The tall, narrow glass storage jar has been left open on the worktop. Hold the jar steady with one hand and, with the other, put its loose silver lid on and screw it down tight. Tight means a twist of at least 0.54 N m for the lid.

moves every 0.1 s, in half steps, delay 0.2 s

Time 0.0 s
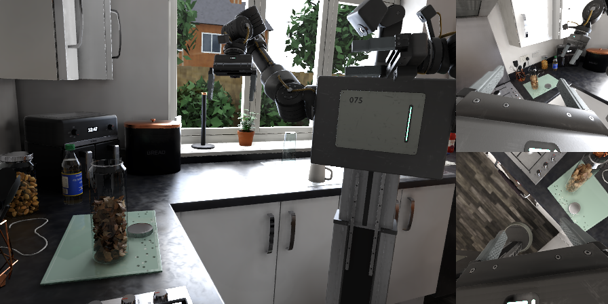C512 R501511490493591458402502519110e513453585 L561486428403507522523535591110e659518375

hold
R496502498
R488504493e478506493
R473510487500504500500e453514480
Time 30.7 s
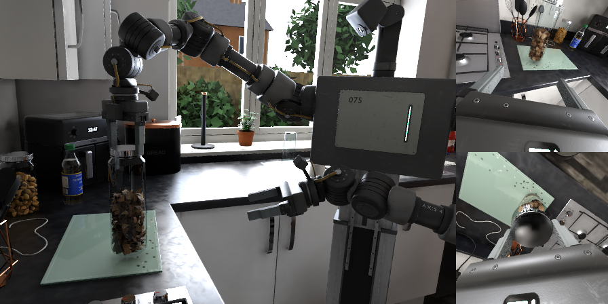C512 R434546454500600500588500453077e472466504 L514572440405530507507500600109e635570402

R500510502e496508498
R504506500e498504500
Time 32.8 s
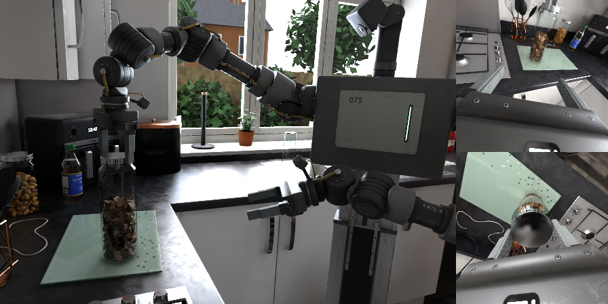C512 R430551455500600500588500452077e470470503 L514572440405530507507500600109e634570402

hold
R504498500500500500533
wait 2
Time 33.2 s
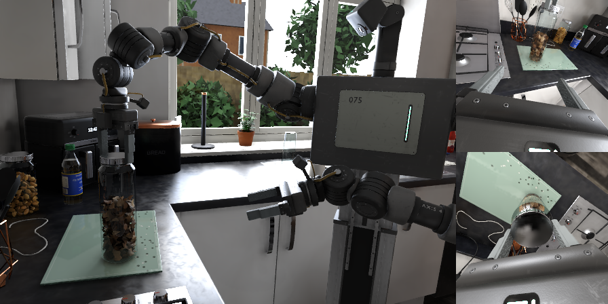C512 R429551455500600500588500452077e470470503 L514572440405530507507500600109e634570402

hold
hold
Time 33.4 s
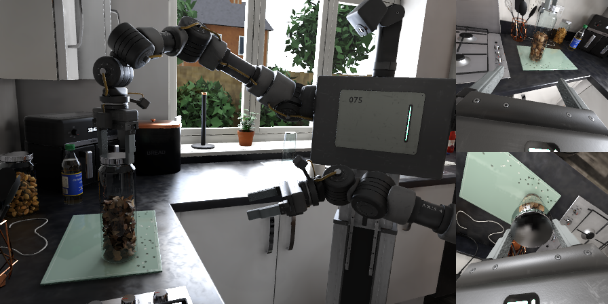C512 R430551455500600500588500452087e470470503 L514572440405530507507500600109e634570402

hold
hold
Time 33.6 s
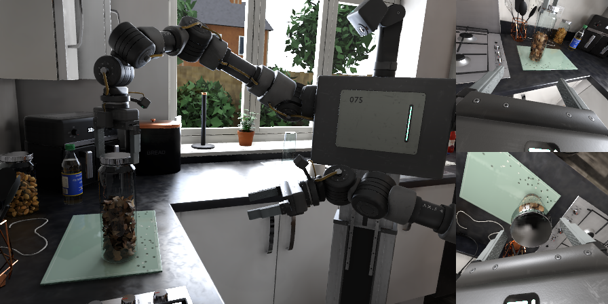C512 R430551455500600500588500452110e470470503 L514572440405530507507500600109e634570402

hold
R502496502 L502500500
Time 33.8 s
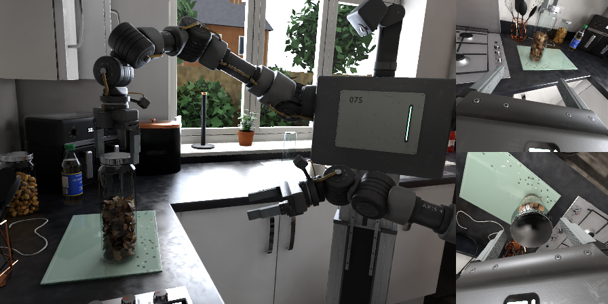C512 R430551455500600500588500452110e470470503 L514572440405530507507500600109e634570402

R502492500
R504478502
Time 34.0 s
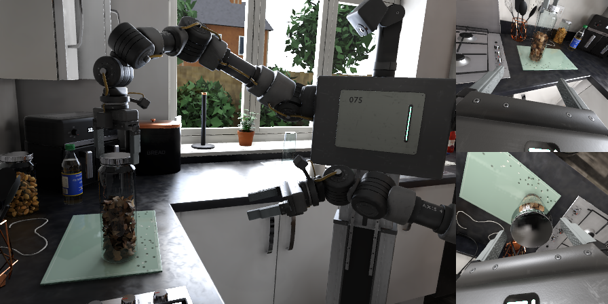C512 R430551455500600500588500452110e470470503 L514572440405530507507500600109e634570402

R508456504498498502500
R521448513496500508500e516458543
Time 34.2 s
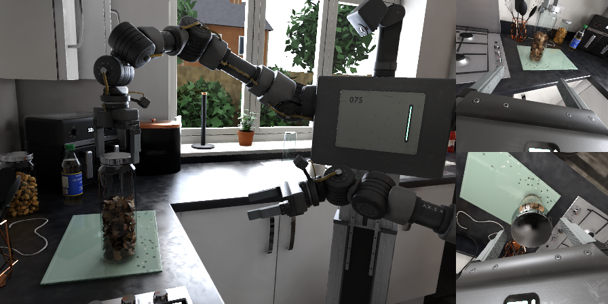C512 R430550455500600500588500452110e470469503 L514572440405530507507500600109e634570402

R545458526491500516500e510460587
R566472539487500523500e502474624
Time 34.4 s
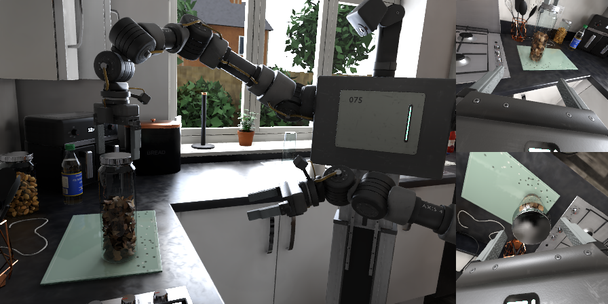C512 R430546455500600500588500453110e471467504 L514573439405530507507499600109e634570402

R582480546482500531500e507482637
R586484546482500531500e512488621
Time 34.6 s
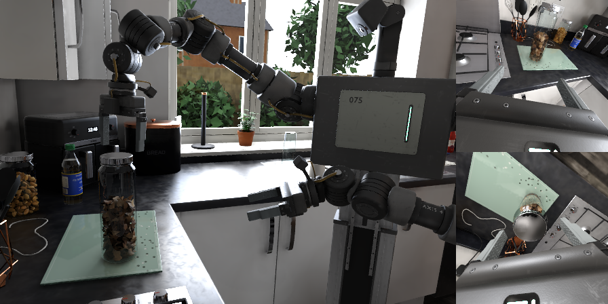C512 R434542457495600497588504453110e473463512 L514573439405530507507499600109e634570402

R578490542487500525500e520486589
R563492531491500518500e523482557
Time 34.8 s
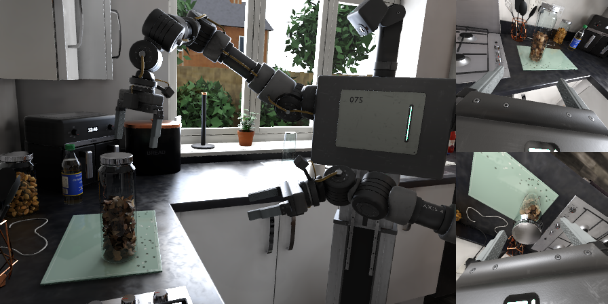C512 R442540462483598491587510452110e473461526 L514572440405530507507500600109e634570402

R543496520e516486533
R525498511500498502500e509492516
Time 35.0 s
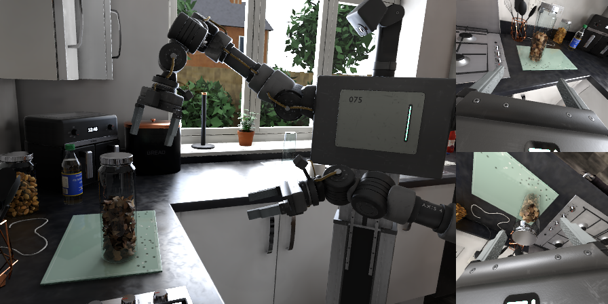C512 R450538467474595485586516451110e475460536 L514572440405530507507500600109e634570402

hold
hold
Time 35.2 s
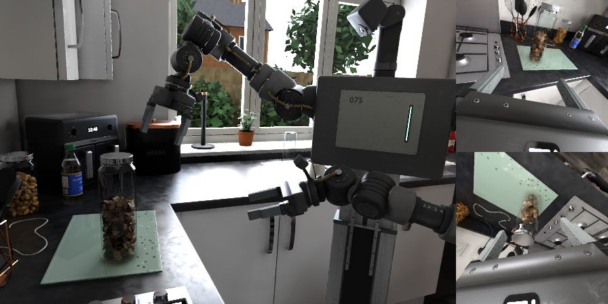C512 R455537469470594483585519451110e477458540 L514572440405530507507500600109e634570402

hold
hold
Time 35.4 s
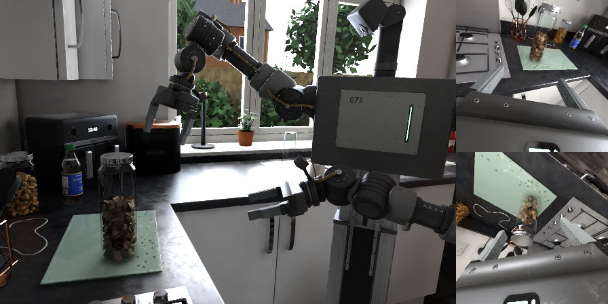C512 R456538469470594483585519451110e477458540 L514572439405530507507500600109e634570402

hold
hold
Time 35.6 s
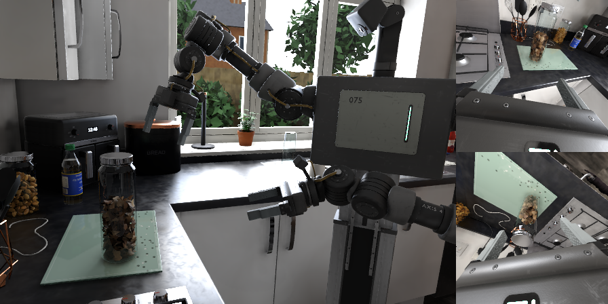C512 R456538470470594484585519452110e477458540 L514572440405530507507500600109e634570402

hold
hold
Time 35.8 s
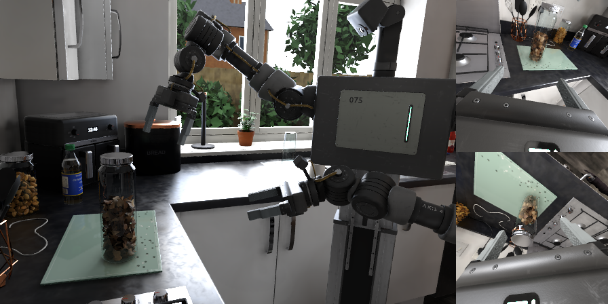C512 R456538469470594484585519452110e477458540 L514572440405530507507500600109e634570402

hold
hold
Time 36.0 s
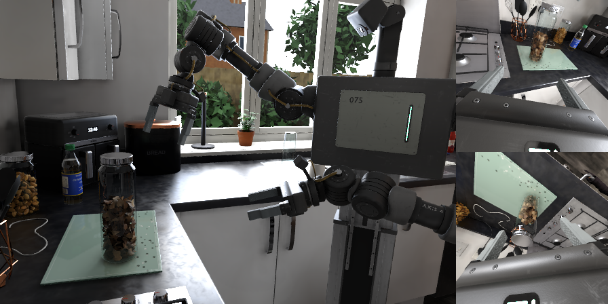C512 R456538469470594484585519452110e477458540 L514572440405530507507500600109e634570402

hold
hold
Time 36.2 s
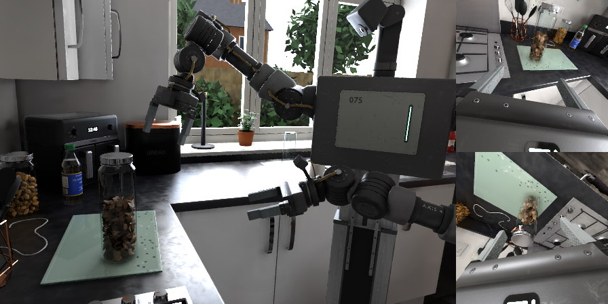C512 R456538470470594484585519452110e477458540 L514572440405530507507500600109e634570402

hold
hold
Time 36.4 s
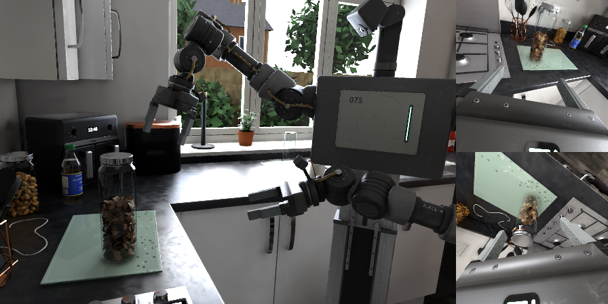C512 R456538469470594484585519452110e477458540 L514572440405530507507500600109e634570402

hold
hold
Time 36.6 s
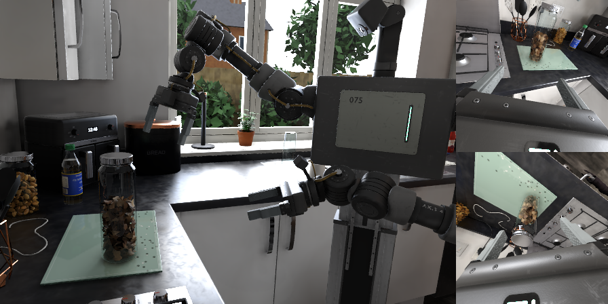C512 R456538469470594484585519452110e477458540 L514572440405530507507500600109e634570402

done
